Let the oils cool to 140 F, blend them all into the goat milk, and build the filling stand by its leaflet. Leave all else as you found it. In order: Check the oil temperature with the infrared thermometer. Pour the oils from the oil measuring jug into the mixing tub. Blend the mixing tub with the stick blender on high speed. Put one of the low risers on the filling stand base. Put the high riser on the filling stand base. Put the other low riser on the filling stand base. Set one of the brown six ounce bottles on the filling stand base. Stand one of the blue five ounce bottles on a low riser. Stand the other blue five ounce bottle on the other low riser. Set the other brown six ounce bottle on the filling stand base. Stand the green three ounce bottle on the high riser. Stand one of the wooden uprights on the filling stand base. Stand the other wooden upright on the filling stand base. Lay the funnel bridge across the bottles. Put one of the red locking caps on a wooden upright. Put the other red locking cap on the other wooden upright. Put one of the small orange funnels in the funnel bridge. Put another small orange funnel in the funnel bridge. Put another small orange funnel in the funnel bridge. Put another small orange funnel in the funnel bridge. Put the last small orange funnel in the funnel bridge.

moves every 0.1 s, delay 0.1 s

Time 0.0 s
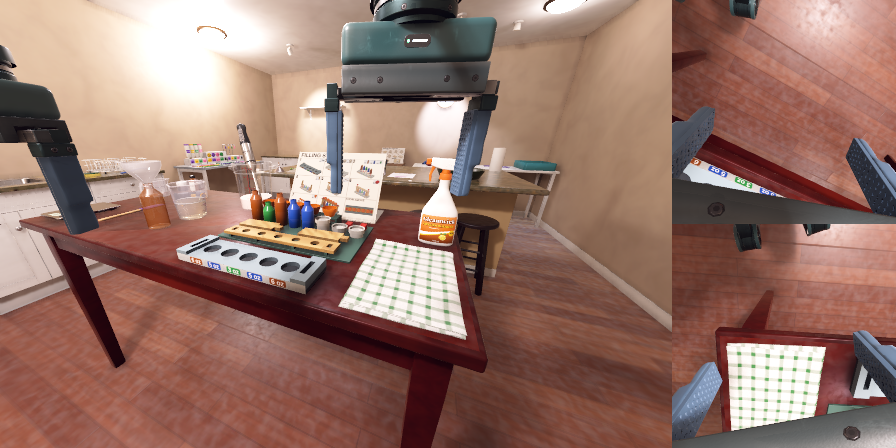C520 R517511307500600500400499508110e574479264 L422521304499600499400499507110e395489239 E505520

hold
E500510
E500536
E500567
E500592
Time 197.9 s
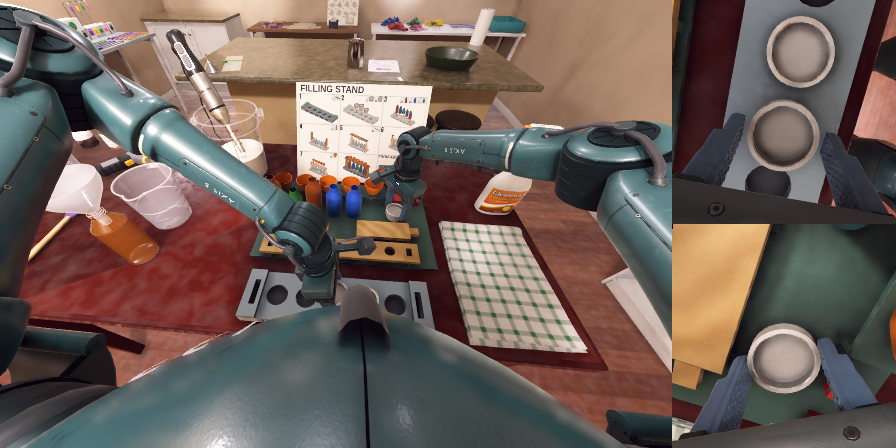C549 R545619367500600499449501586055e582538308 L501613299521598498491500400064e429517315 E505550

R499478484501505500500 L487480509500500501470
R496477472500508500500 L477480517e473483486
R492479461499510500500 L468482525500500502500e465487483
R486485454499511500500 L461486532500500503500
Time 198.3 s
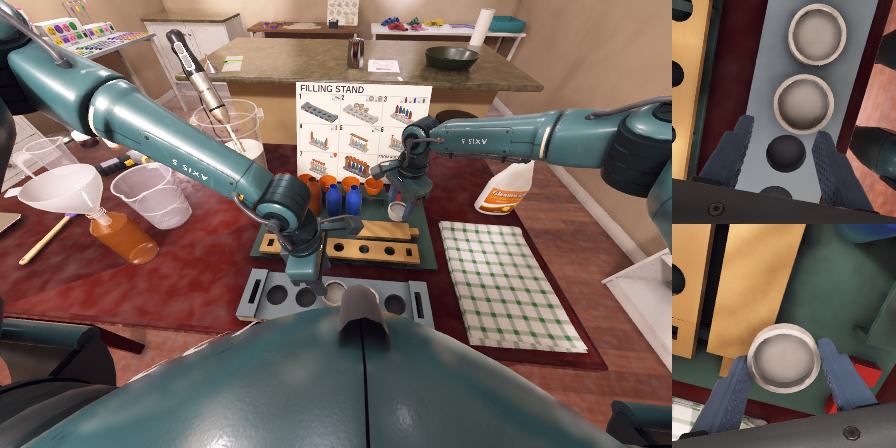C549 R544610358500600500457500590055e589531305 L494606305520598498491500400045e421512311 E505550

R480490451499512500500 L456490538500500503500e454511481
R473493452499513500500 L454492542500500503500e459515481
R467493455500512500500e493484500 L455492543500500504500
R463494458500511500500e484484504 L459491545501500504500
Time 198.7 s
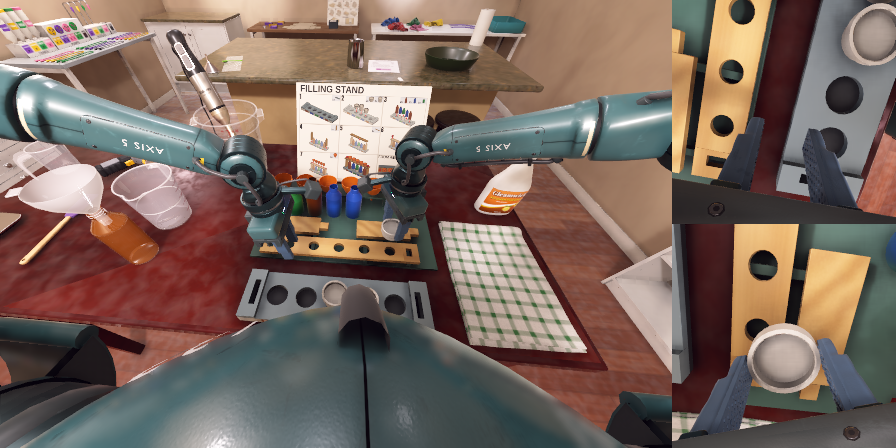C549 R535606338500600500475500597055e594523302 L475601321515599498492499400034e403514302 E505550

R460495461499511500500 L463490547501500504500
R457495464499510500500 L468489551501500505500
R454495466500510501500 L473489553501500505500
R453495469500509501500 L481488555501501505500
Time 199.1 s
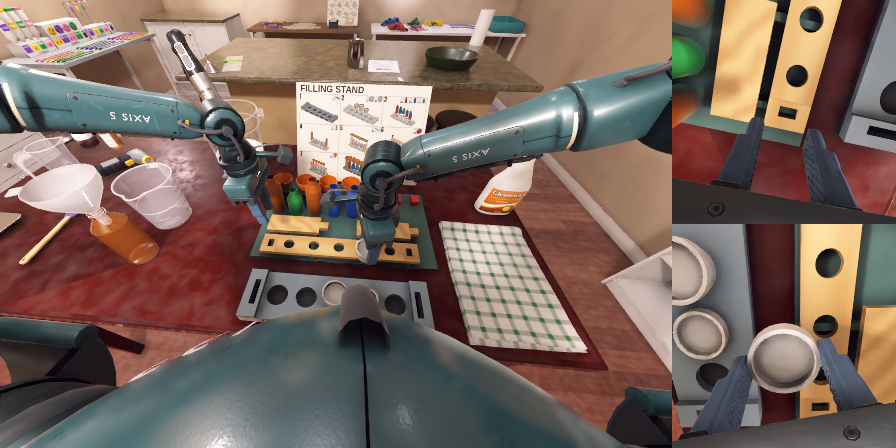C549 R517604321501600500490500599055e585518304 L460596343509600499492500400034e398516299 E505550

R452496471499509500500 L488488556501501505500e527500519
R453500474499508500500 L495489551501500505500e532500520
R456505476500507501500 L500491543501500504500e532501518
R463511480500506501500 L503493531501500503500e526503514
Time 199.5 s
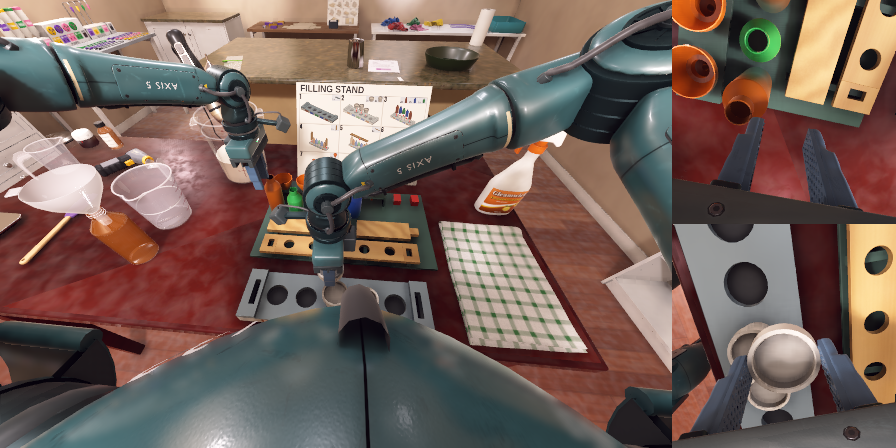C549 R497604308501600500502500600055e566516308 L455591365502600499492499400034e408516306 E505550

R472516485500504501500 L504495520501500502500
R483519492500502500500 L503498510
R492519496500501500500
R497515499 L500500501
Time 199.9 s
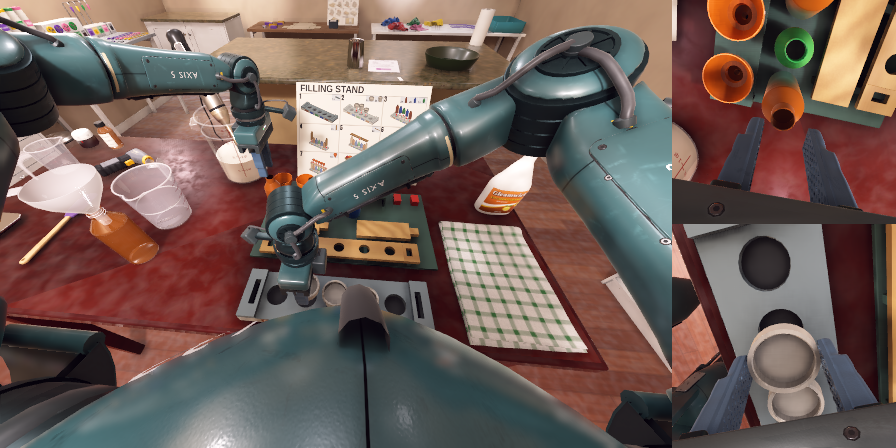C549 R486611303501600500508500600055e553521309 L456590373500600499492499400034e416518311 E505550

R499509500
R500504500
hold
R500500500
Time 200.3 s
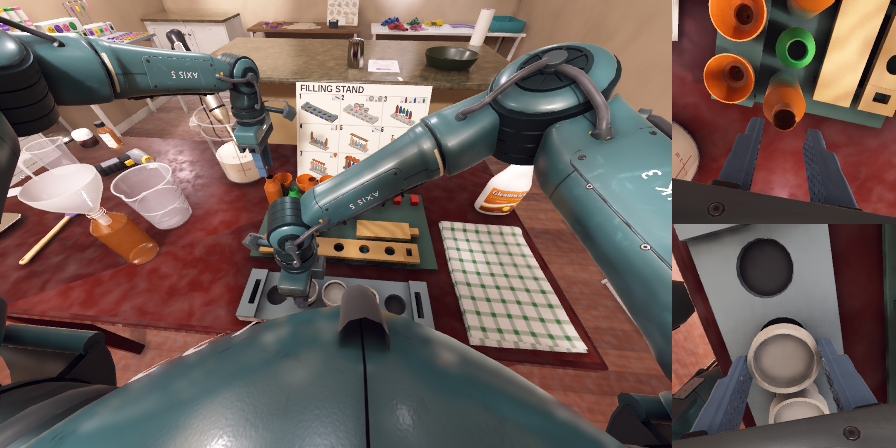C549 R486614303500600500508500600055e551523309 L456590373500600500492500400034e416518311 E505550

hold
hold
R500502500
R499505500
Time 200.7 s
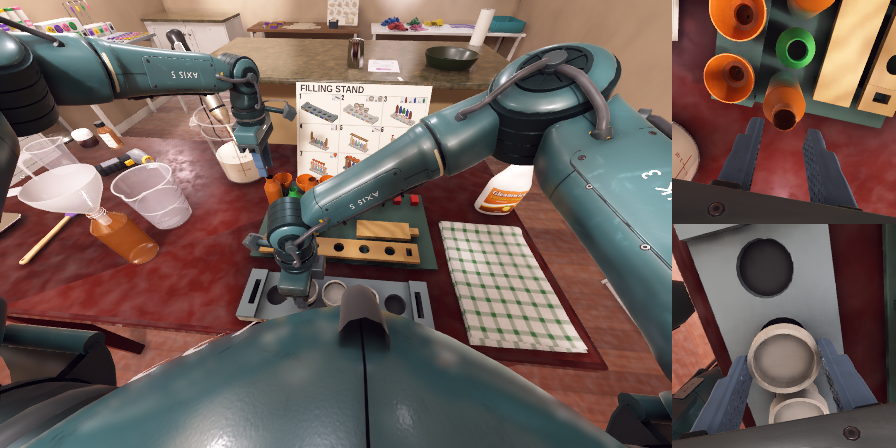C549 R486614303500600500508500600055e551523309 L456590373500600500492500400034e416518311 E505550

R499506500
R500506500
R500505500
R500505500
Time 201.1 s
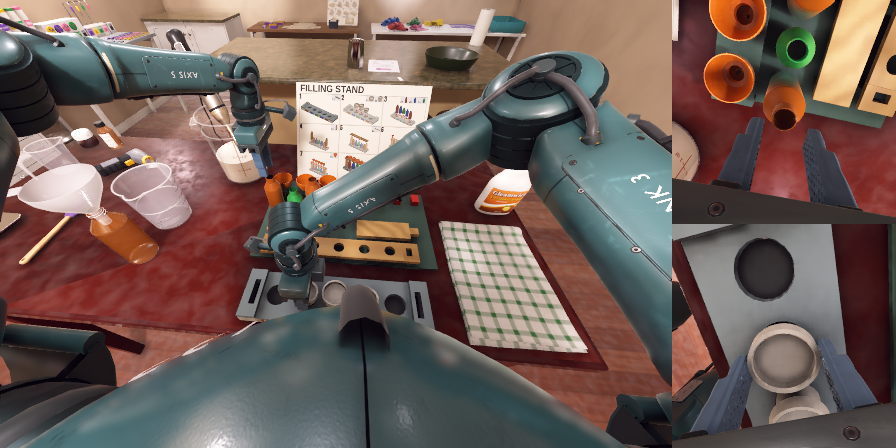C549 R486617303500600500508500600055e550525309 L456590373500600500492500400034e416518311 E505550

R500506500
R500506500
R500505500
R500504500e499500500
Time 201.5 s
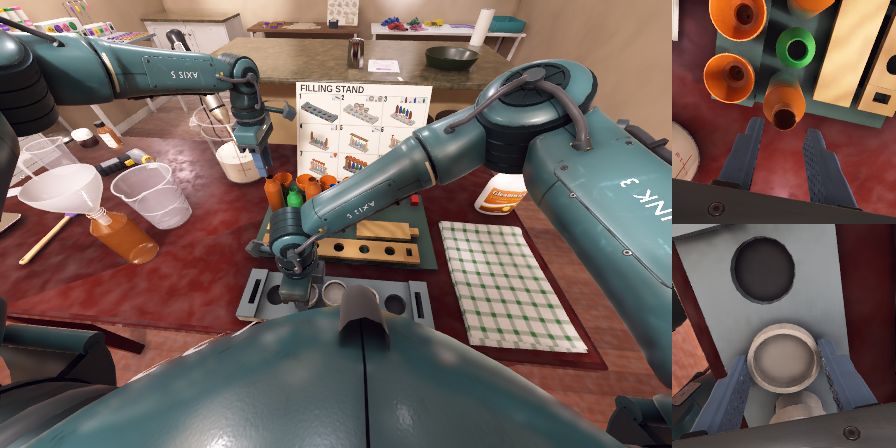C549 R486620303500600500508500600055e550526310 L456590373500600500492500400034e416518311 E505550

Re499499500
R500500500
hold
hold
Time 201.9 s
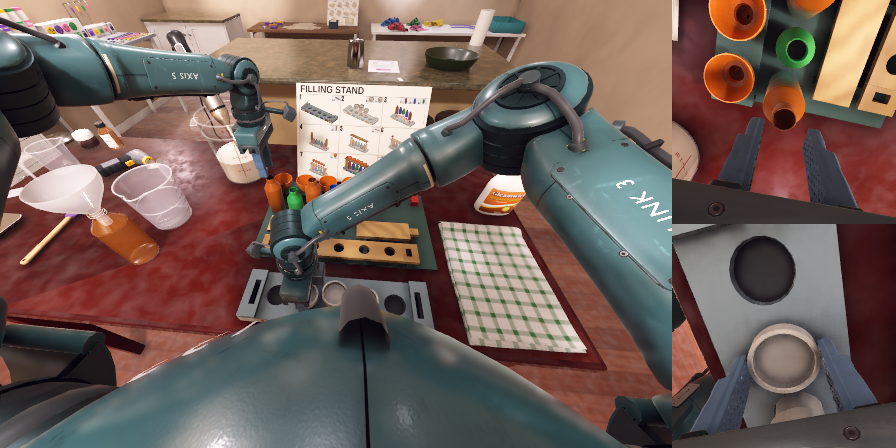C549 R486620303500600500508500600055e549527310 L456590373500600500492500400034e416518311 E505550

hold
hold
hold
L500504500
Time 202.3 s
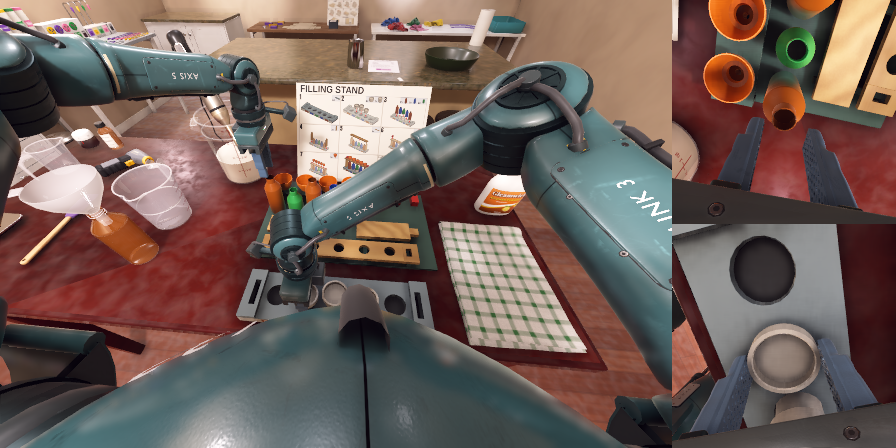C549 R486620303500600500508500600055e549527310 L456590373500600500492500400034e416518311 E505550

L500509500
L501515500
L501519500
L500517500
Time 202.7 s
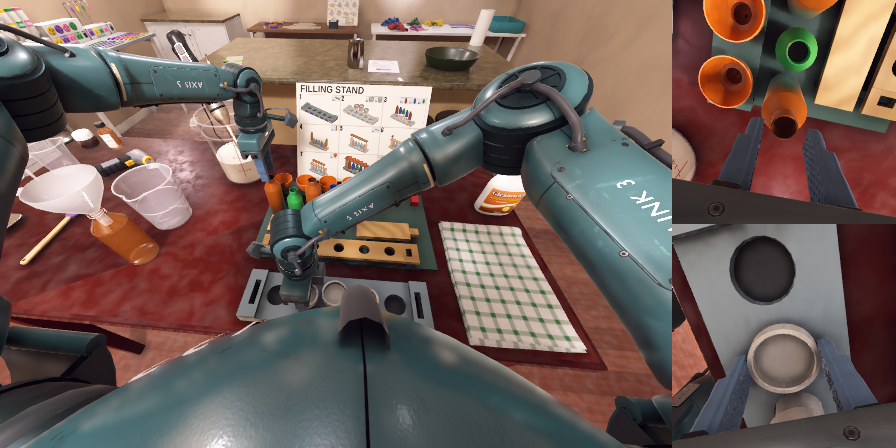C549 R486620303500600500508500600055e549527310 L456595373500600500492500400034e417520312 E505550

L500512500
L501506500
hold
hold
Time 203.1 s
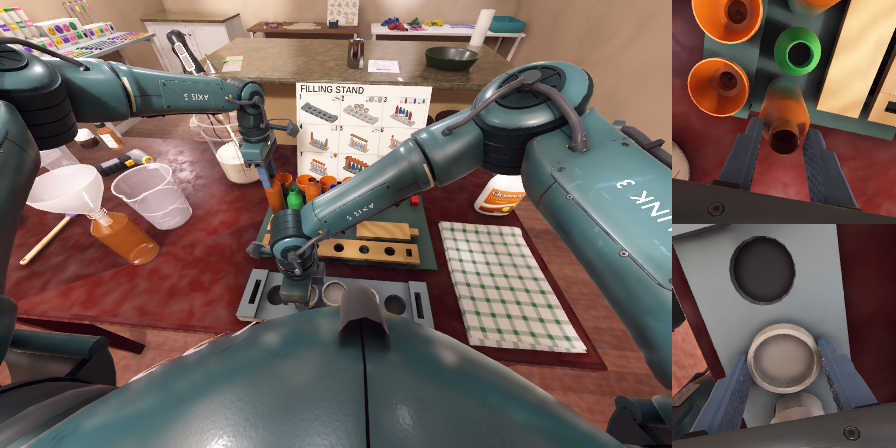C549 R486620303500600500508500600055e549527310 L456599373500600500492500400034e417522312 E505550

R500500500500500500510 L500499500501500500486
R500500500500500500509
L499500500500500500500
hold
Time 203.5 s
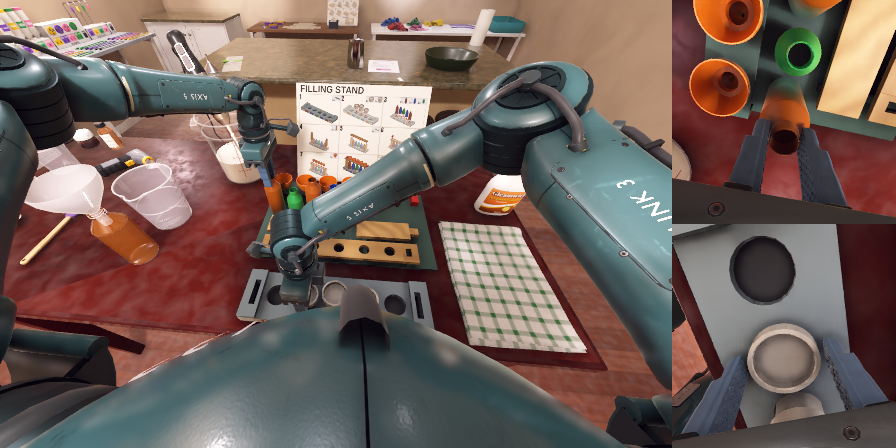C549 R486620303500600500508500600064e549527310 L457599373500600501492501400024e417522312 E505550

R500499500 L500501500500500500495
R500496500 L500497500
R502491501 L498491498
R507486505 L494484492
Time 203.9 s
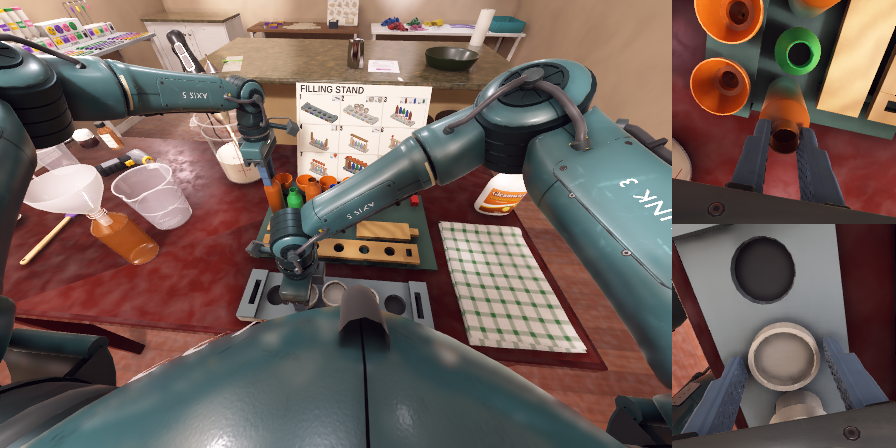C549 R486619303500600500508500600064e550526310 L456598373500600500491500400023e417522312 E505550

R514483510500500500470 L490481484
R523483517 L484482474499500500500
R531484523 L481486464
R536487529 L482492455
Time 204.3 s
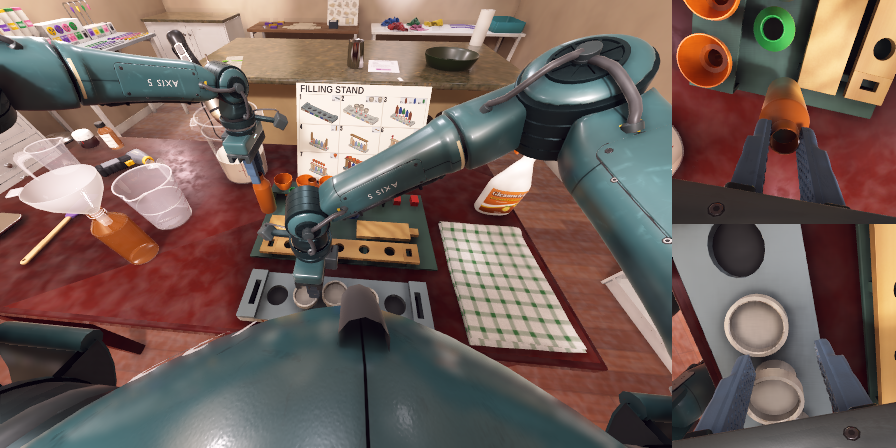C549 R493612308500600500508500600046e557522310 L451590364500600500492500400023e409517307 E505550

R539489534 L485497449e461500470
R538490537 L493499446
R534490540 L501499446
R530489543 L510499446
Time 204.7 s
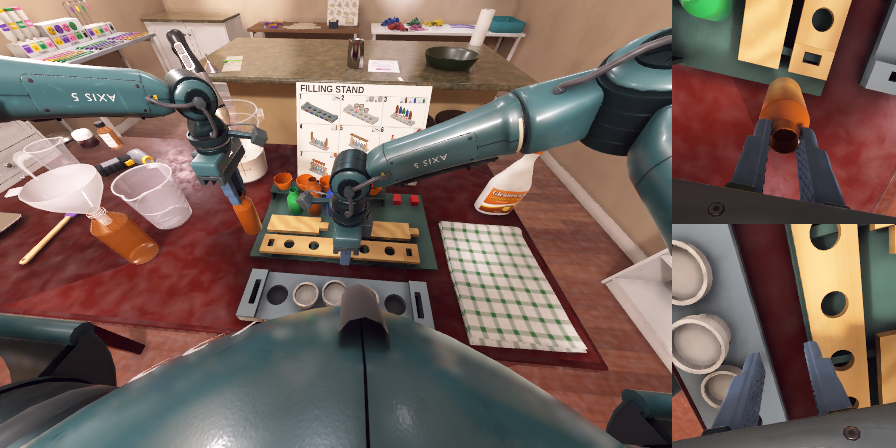C549 R509607323500600500508500600034e574520308 L446588342500600501491501400023e393515294 E505550

R525488545 L517499447
R519488548 L524499449
R512488551500501499500 L528500452e507491503
R503488551 L531501456e514488510
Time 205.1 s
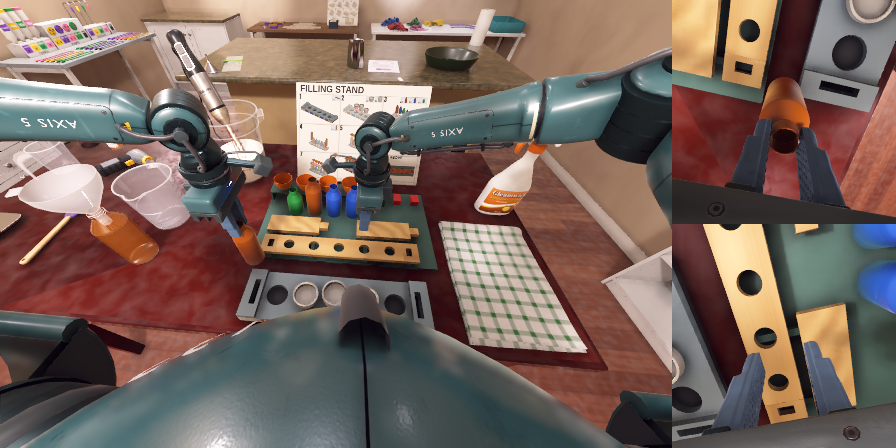C549 R519601344500600499508501600034e580521307 L454588320500600501491501400023e388515288 E505550

R497488550 L531502461e519489515
R492489545 L527504470e520492516
R490492538 L520506478e518495514
R490494527 L512507488499500500500
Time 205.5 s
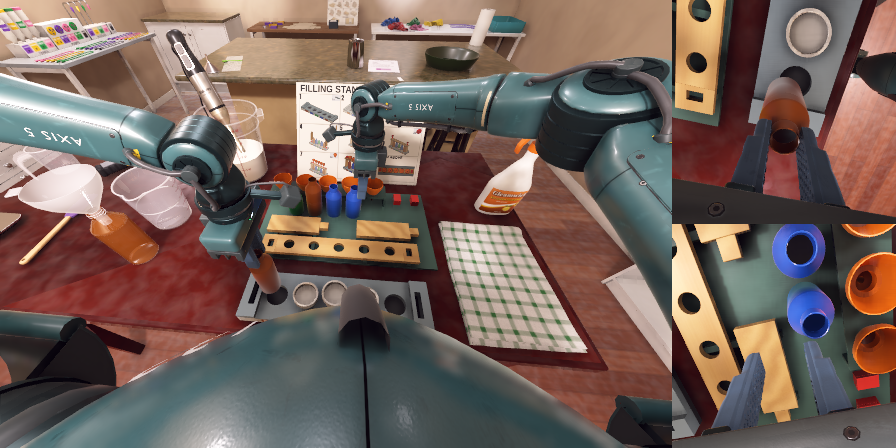C549 R516595366500600499509501600034e564527310 L467590303500600501491501400023e396509295 E505550

R493496517 L506506495
R496498508
hold
R500500500 L500500500
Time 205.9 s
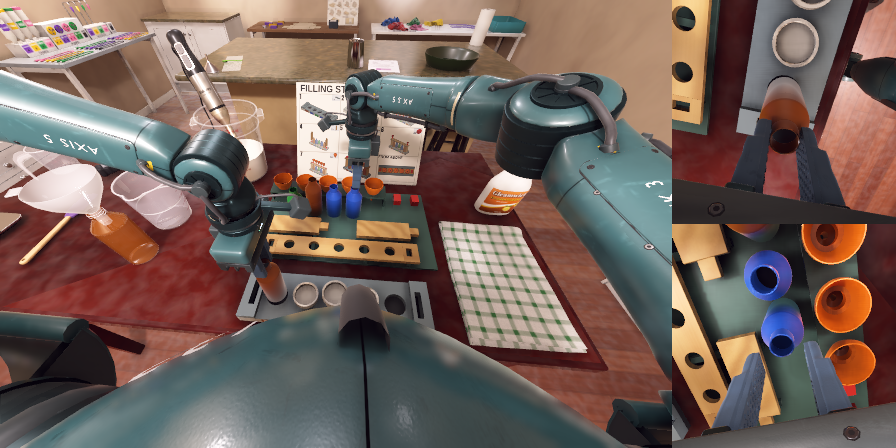C549 R514594370500600499509501600034e558529311 L469591302500600500491500400023e398510297 E505550

hold
hold
hold
L500501500
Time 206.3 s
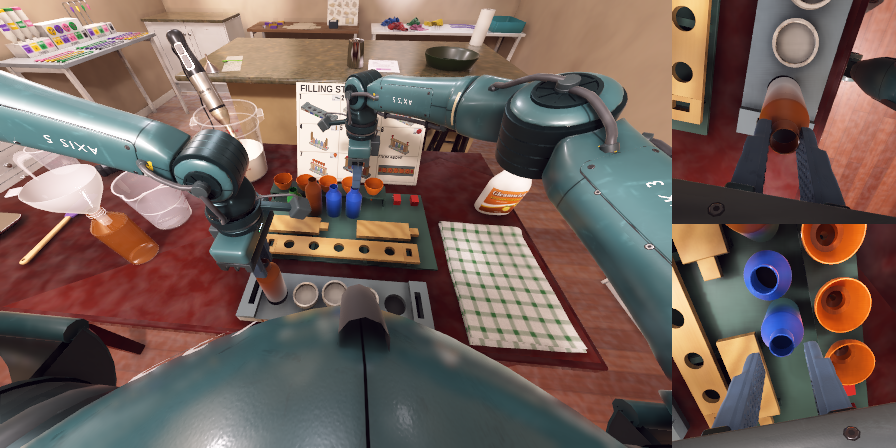C549 R514594370500600500509500600034e558529311 L469591302500600500491500400023e398510297 E505550

L499502501
L498503501
L498503501
L499504500
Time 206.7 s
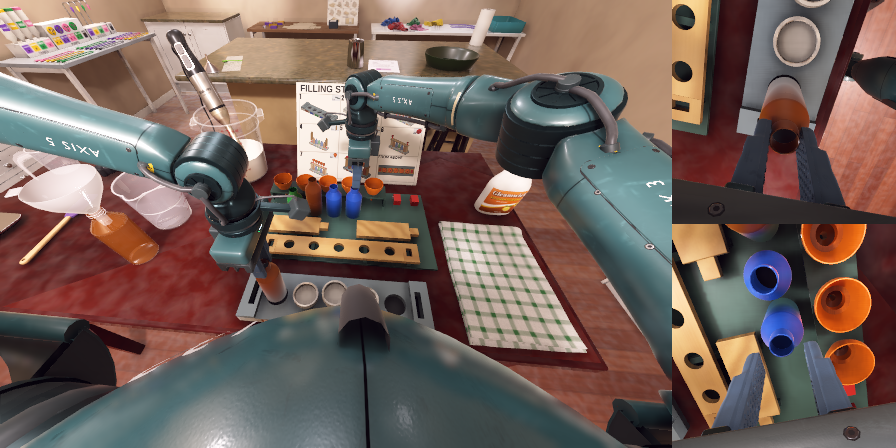C549 R514594370500600500509500600034e558529311 L468592302500600500491500400023e398510297 E505550

L500505500
L500506500
L500506500
L500506500
